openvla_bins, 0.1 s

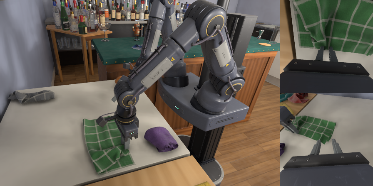R -102 38 833, -57 80 -21, -72 -36 59, 38. L -55 191 686, -5 84 54, -42 -51 75, 17. Base. Camera 1301, 4 -87 -49

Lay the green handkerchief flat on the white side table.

128 128 128 128 128 128 89 129 129 126 128 128 128 52 128 128 128
